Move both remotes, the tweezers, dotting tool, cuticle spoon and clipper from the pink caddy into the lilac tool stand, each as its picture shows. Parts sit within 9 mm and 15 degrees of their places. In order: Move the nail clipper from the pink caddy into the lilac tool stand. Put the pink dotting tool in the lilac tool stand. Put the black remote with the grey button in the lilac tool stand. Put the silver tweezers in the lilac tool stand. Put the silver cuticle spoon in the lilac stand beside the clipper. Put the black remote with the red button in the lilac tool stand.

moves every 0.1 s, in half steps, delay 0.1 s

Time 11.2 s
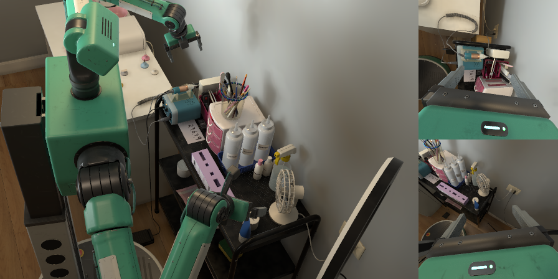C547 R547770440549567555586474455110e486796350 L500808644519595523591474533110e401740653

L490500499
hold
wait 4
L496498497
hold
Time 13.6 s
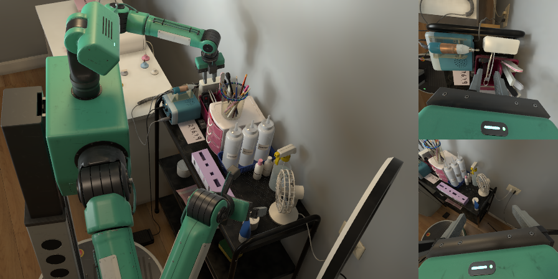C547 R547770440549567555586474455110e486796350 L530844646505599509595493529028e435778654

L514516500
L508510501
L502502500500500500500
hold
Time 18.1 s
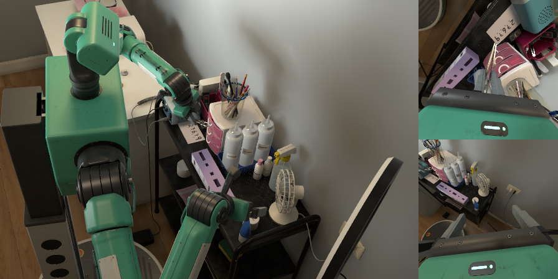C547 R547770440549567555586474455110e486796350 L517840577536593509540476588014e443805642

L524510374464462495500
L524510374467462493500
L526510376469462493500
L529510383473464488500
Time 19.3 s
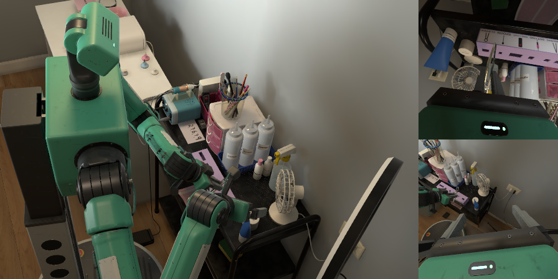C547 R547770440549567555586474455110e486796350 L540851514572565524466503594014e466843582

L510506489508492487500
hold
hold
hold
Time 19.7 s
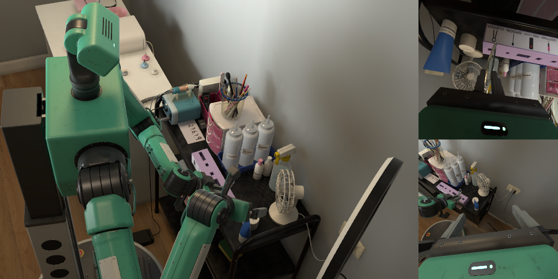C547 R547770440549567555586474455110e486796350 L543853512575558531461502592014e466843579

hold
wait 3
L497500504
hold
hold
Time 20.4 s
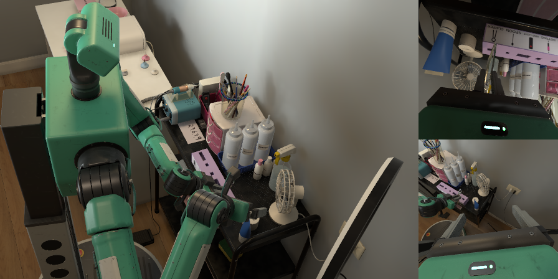C547 R547770440549567555586474455110e486796350 L543853512575558531461501592014e466843579

hold
L501496504503500494500
L505494505506500485500
L509492505512498473500
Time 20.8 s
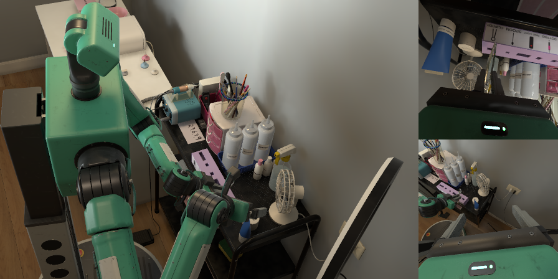C547 R547770440549567555586474455110e486796350 L543853513578553532461501592014e466843580

L513490508516498462500e510492512
L515488510519500450500e514490514
L517486510522500447500e515490510
L511492506519500454500e514494504
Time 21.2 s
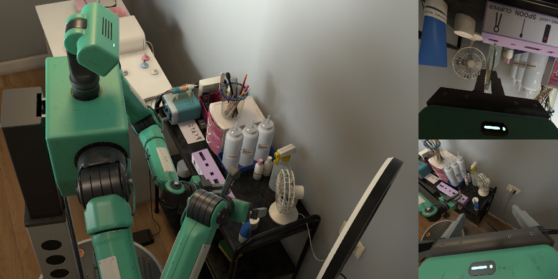C547 R547770440549567555586474455110e486796350 L547851514590519538461501592014e469841582

L507500505513500467500
L502504502509500481500
L500504502503500490500
L498504502
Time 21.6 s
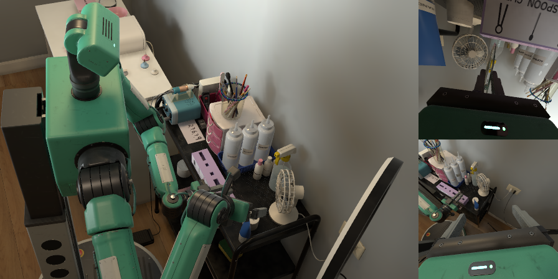C547 R547770440549567555586474455110e486796350 L548851515592501539461502592014e470841582

hold
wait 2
L498500502
L496504501
L496506499
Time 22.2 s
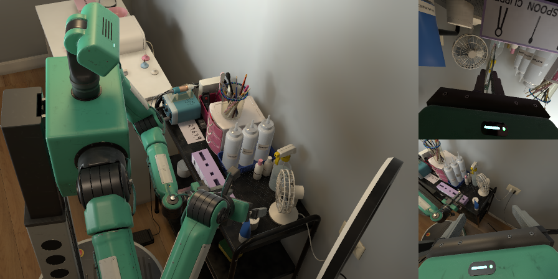C547 R547770440549567555586474455110e486796350 L548852515592501539461502592014e469841582

L496508499
L498510502
L498510502
L498510502
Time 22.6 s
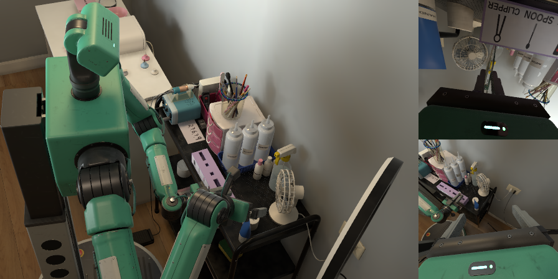C547 R547770440549567555586474455110e486796350 L548855515592501539461502592014e469842581

L498510502
L498508502
L500508502
L500510502
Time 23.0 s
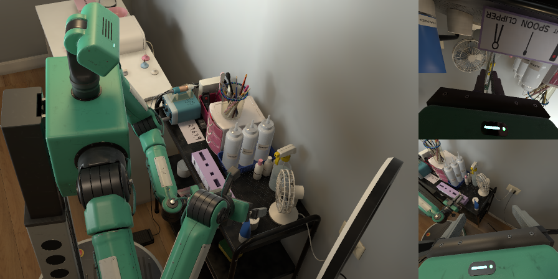C547 R547770440549567555586474455110e486796350 L548857515592501539461502592014e468842581

L498510502
L498510502
L498510502
L498508502
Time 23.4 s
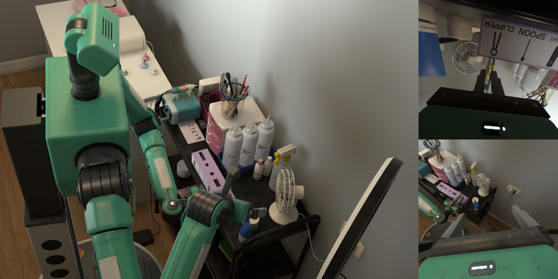C547 R547770440549567555586474455110e486796350 L548859515592501539461502592014e468842580

L498508502
L500510502e506496499
L500510502
L500508502
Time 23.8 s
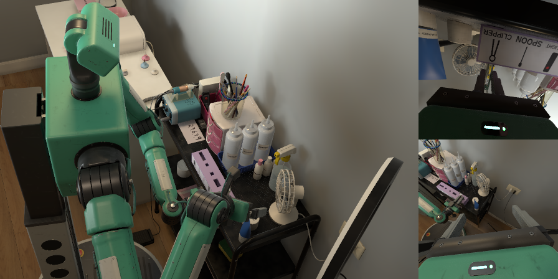C547 R547770440549567555586474455110e486796350 L549862515592501539461502592014e468842580

L498510502
L498510502
L498508502
L498506502
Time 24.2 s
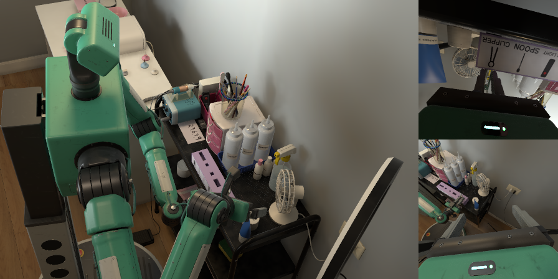C547 R547770440549567555586474455110e486796350 L549864515592501539461502592014e468842579

hold
hold
L500500502500500500514
hold
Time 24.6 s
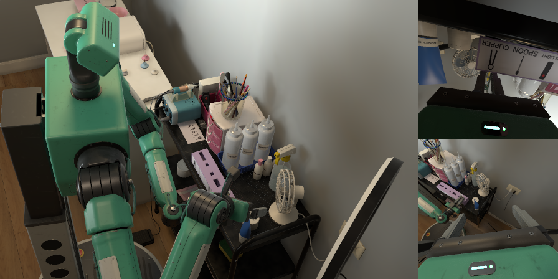C547 R547770440549567555586474455110e486796350 L549865515592501539461502592021e468842579

hold
hold
L494496501
L484496496
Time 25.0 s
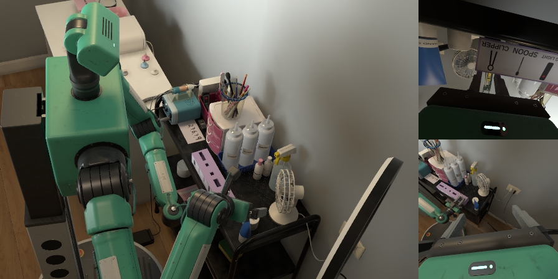C547 R547770440549567555586474455110e486796350 L549865515592501539461502592028e467843579

L473498492500502502500
L462494497499504510500
L454488510497508520500
L455480532493514537500e477486576
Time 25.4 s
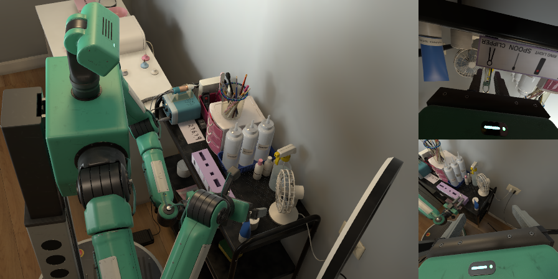C547 R547770440549567555586474455110e486796350 L543864514593506537463500593028e463843583

L460472553489520551500e481472602
L462468567492524555500e482460613
L459468575499524552488e484450613
L462470583505524547500e486436611
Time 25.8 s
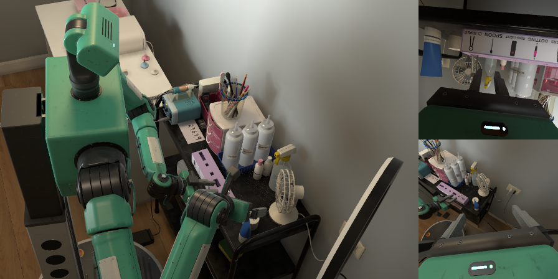C547 R547770440549567555586474455110e486796350 L532858528586546519482494598018e459835607

L467472592512524542500e486424611
L469476607521524535500e484410613
L471478615526526530500e476398612
L473478621528526530500e467388606
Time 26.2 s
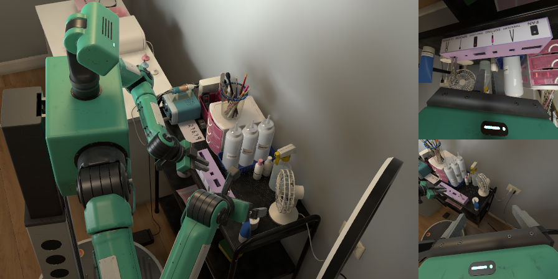C547 R547770440549567555586474455110e486796350 L526853550573567512505478597016e454816631

L471478621528526530500e460384595
L471480619528526528500e452382582
L471478621530528529500
L470476623530528529500
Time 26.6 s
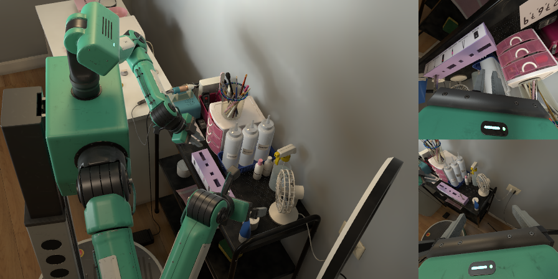C547 R547770440549567555586474455110e486796350 L520849573561578513528463589016e443790650

L471478621528526528500
L471478619528526528500
L473478619528528530500
L482482613524528530500
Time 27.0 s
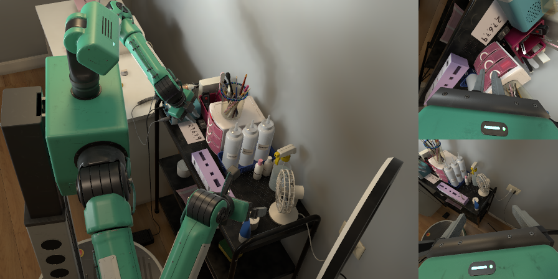C547 R547770440549567555586474455110e486796350 L514844599547586520554455571016e427769657

L495490602518528529500
L525506582506532531500
L552522560493534531500
L571530538484532528500
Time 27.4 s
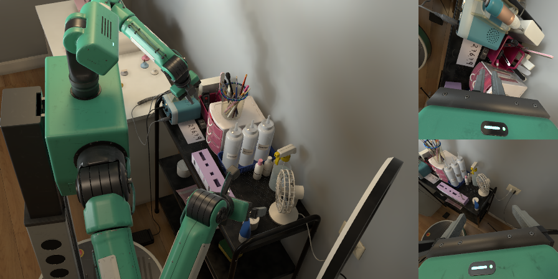C547 R546770440549567555585474455110e486796350 L516844620531593518578465552016e426765657

L572532522480528525500
L553524512483520520500e566522493
L532512505490512511500
L512502502495506503500
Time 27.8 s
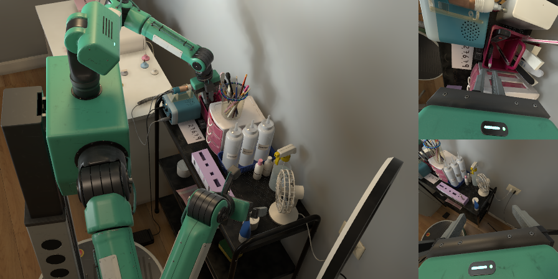C547 R547770441549567555586474455110e486796350 L530850625516599501590485540016e438769656

hold
hold
hold
hold
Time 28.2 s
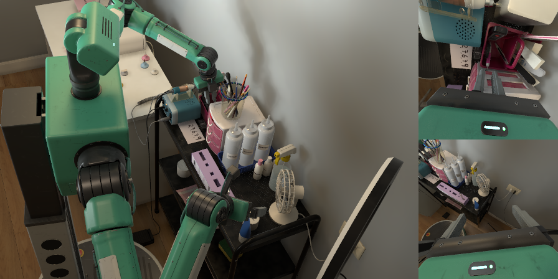C547 R547770440549567555586474455110e486796350 L531850625515599499591486539016e438769656

hold
L498498498
L499498496
hold
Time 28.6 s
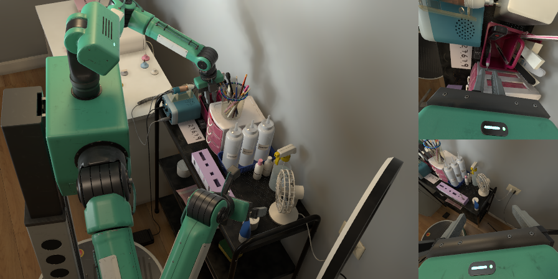C547 R547770440549567555586474455110e486796350 L531851625515599500591486539016e438770656

hold
hold
L501508494
L504518488
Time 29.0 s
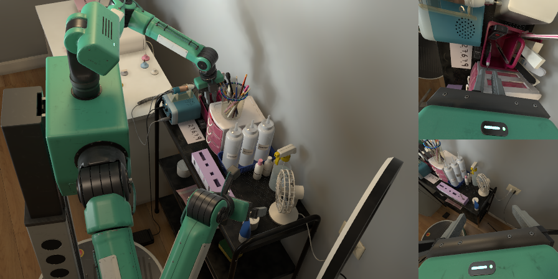C547 R547770440549567555586474455110e486796350 L531852624515599499591486539016e439770656

L504526486502498502500
L506530487
L505532491
L503530496
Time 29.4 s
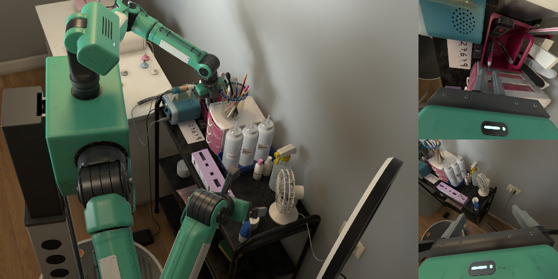C547 R547770440549567555586474455110e486796350 L533858622514599500591487540016e443774655

L500520498
L500512498
L500506500
hold
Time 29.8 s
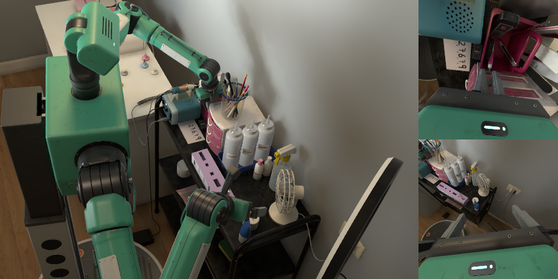C547 R547770440549567555586474455110e486796350 L533862621514599500591487540016e444775654

hold
L498498500500500500484
hold
hold
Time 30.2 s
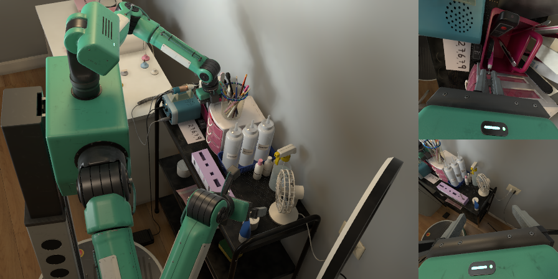C547 R547770440549567555586474455110e486796350 L533862622514599500591487540002e444775654

hold
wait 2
L498484500
L498470500
L498458500
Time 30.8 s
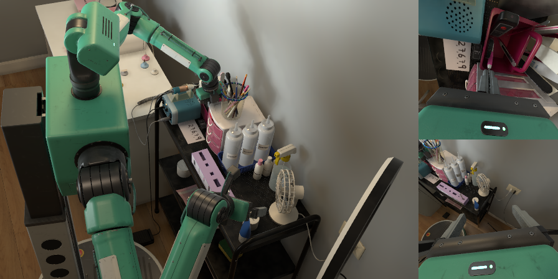C547 R547770440549567555586474455110e486796350 L533860622514599500591487540002e443774655

L500446500
L500426502
L493412503500498498500
L479414495503492492500
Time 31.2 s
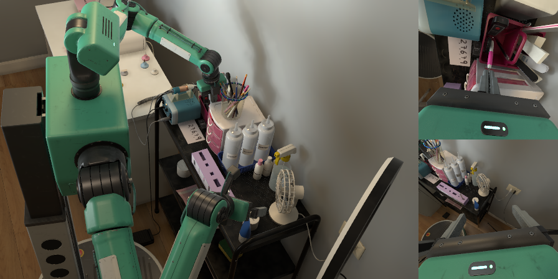C547 R547770440549567555586474455110e486796350 L533844622515599501591486540002e440769656

L458430484506482487500
L432452470511466477500
L413472455514454470500
L422482436507448469500
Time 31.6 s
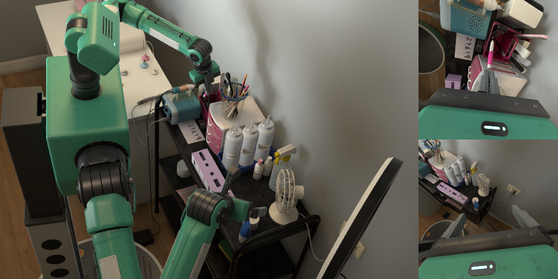C547 R547770440549567555586474455110e486796350 L522833618526596511579472555002e426763657

L443486421495446475500
L476492402480446481500e545530496
L502496385468448483500e576546491
L518498377462448486500e595558483
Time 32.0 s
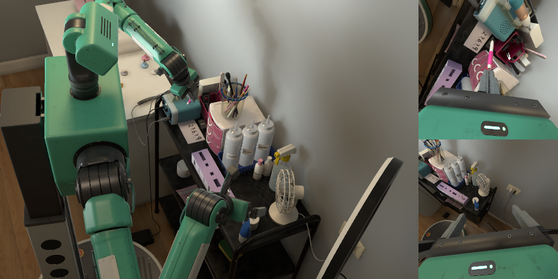C547 R547770440549567555585474455110e486796350 L513830599537591518545465582002e433768657

L520498374459448488500
L523500378463448489500
L526506389469450490500
L530514401475454490500
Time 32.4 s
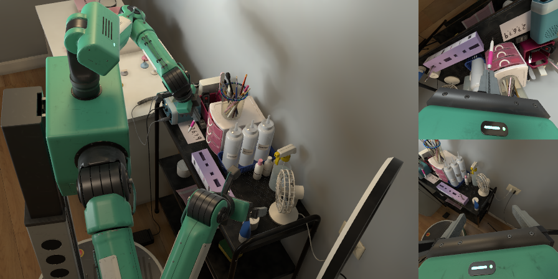C547 R547770440549567555586474455110e486796350 L518831572541591508507488599002e456785649

L535522412483458493500
L535528422490460497500e592570422
L536532434494464497500
L529528450498470498500
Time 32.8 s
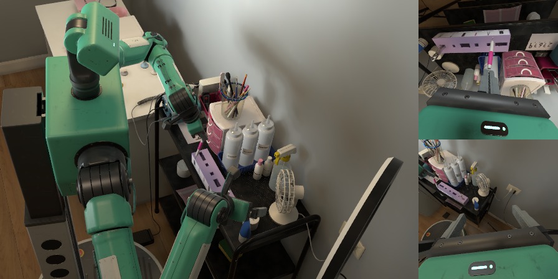C547 R547770440549567555586474455110e486796350 L526836554542590512475499597002e475801632

L521522463498476500500
L514514476498484500500
L508508487500492500500
L501504494
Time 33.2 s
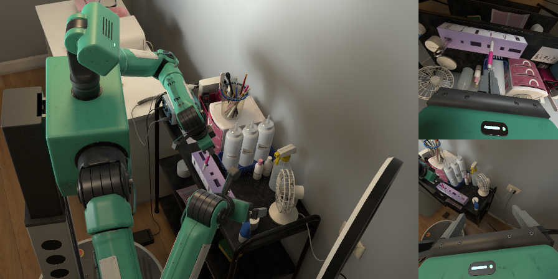C547 R547770440549567555586474455110e486796350 L532841546539590518459500591002e482807623

hold
hold
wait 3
L497498504
hold
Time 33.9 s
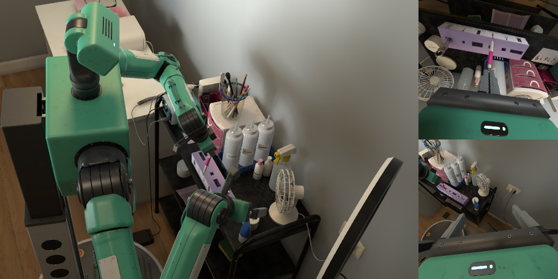C547 R547770440549567555586474455110e486796350 L532841546539590518460500591002e482807623

hold
hold
L500498502501500496500
L500498502503500492500
L499500504504500488500
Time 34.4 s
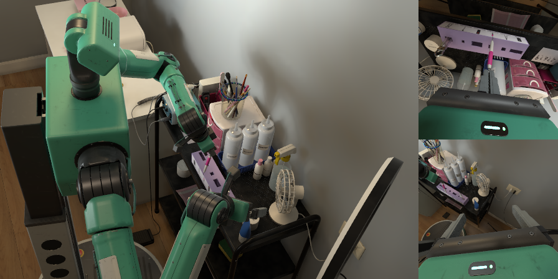C547 R547770440549567555586474455110e486796350 L532841546542589519460500591002e481807623

L500500502504500486500
L500498502506500487500
L502498502506500487500
L501498504506500485500
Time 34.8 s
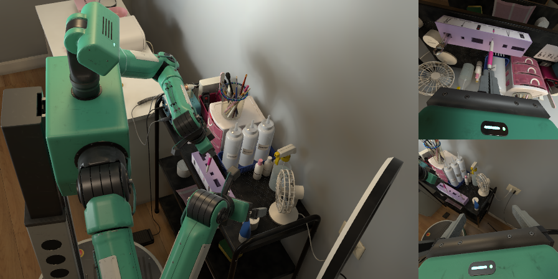C547 R547770440549567555586474455110e486796350 L532841546549584522460500591002e481808623

L501498504506500485500
L502500502506500487500e504498499
L502500502506500487500
L499502504505500491500
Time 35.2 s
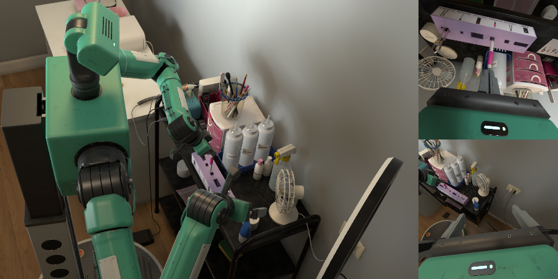C547 R547770440549567555586474455110e486796350 L533841547558578525460500591002e481808623

L498506502503500494500
L498508502
L500510502
L500510502
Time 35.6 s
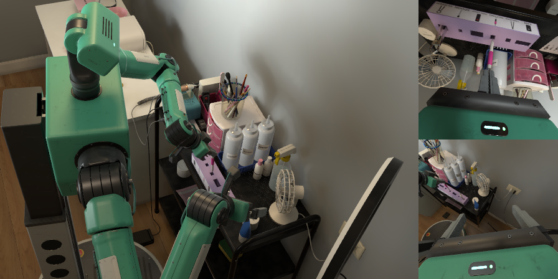C547 R547770440549567555586474455110e486796350 L534843547561575527460500591002e480809623

L498510502
L498510502
L498510502
L498508502
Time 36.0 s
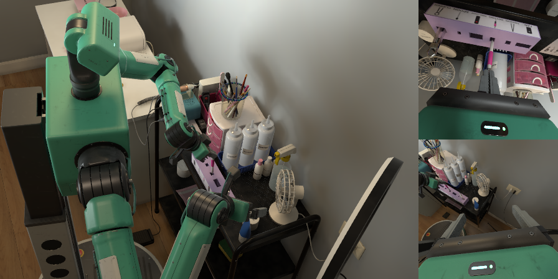C547 R547770440549567555586474455110e486796350 L534845547561575527460500591002e480810623

L498508502
L500510502
L500510502
L498510502
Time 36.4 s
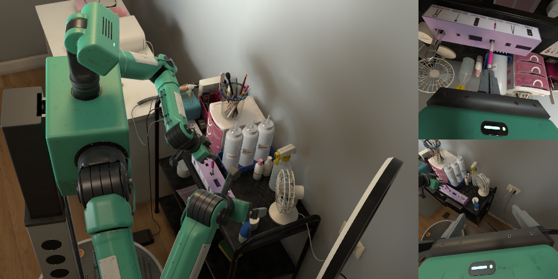C547 R547770440549567555586474455110e486796350 L534848547561575527460500591002e479810623

L498510502
L498510502e502498500
L498510502
L500508502
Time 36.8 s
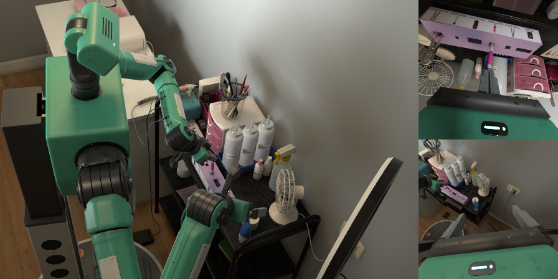C547 R547770440549567555586474455110e486796350 L534850547561575527459500591002e479811623

L498510502
L498510502
L498510502
L498510502
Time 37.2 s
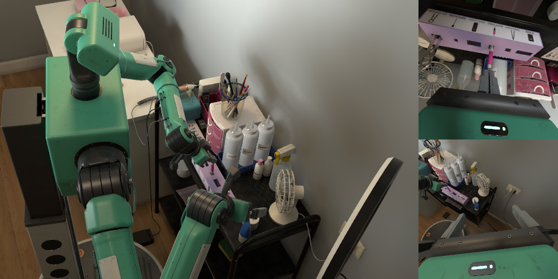C547 R547770440549567555586474455110e486796350 L534852547561575527460500591002e478811623

L498510500
L500506500
hold
L498498502
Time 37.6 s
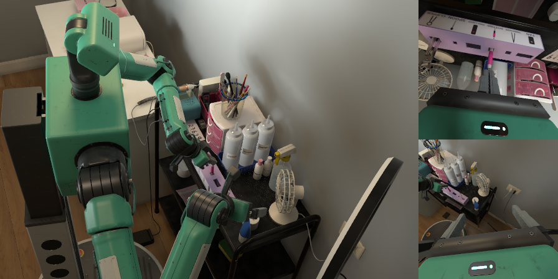C547 R547770440549567555586474455110e486796350 L534854547561575527460500591002e477812622

hold
hold
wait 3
L498500502500500500517
hold
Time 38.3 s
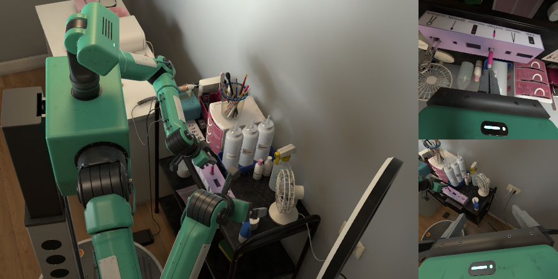C547 R547770440549567555586474455110e486796350 L534854547561575527460500591002e477812622

L498498502
hold
L494494499
L486484496
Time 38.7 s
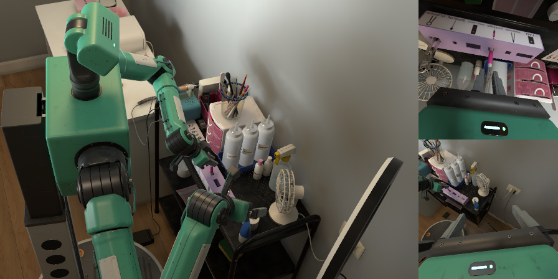C547 R547770440549567555586474455110e486796350 L534854547561575527460500591019e477812622

L478476501501508504500
L467472516504524513500
L463472533505538519500
L461476547507550525500e460418581
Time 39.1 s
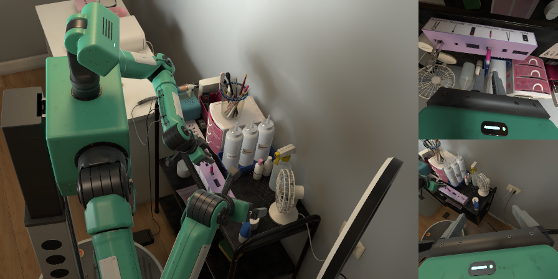C547 R547770440549567555586474455110e486796350 L529849549559578521471496596019e474806630

L460478553510556528500e454406584
L464480557514558528500e449406574
L467484560519558525532e447414561
L471486563521558521500
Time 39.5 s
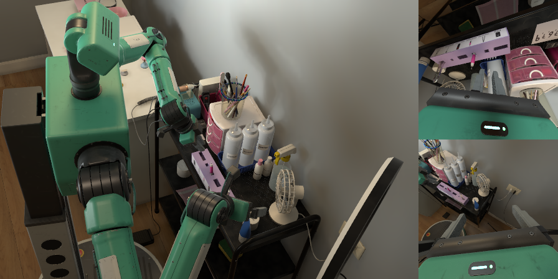C547 R547770440549567555586474455110e485796350 L520844562546589505520484597020e463786646

L476490567526556518500
L482492572530556516500
L483494574533558513500
L483496574533558513500
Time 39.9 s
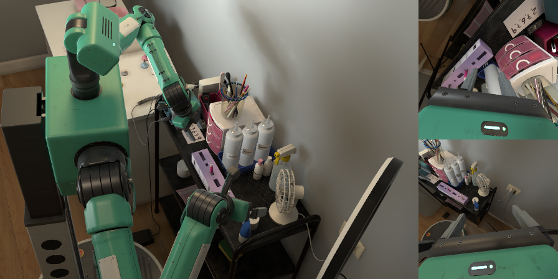C547 R547770440549567555586474455110e486796350 L516843575538593506556472578051e451773653

L485494575535556511500
L485494575535556511500
L485494575533558513500
L485494575533558513500
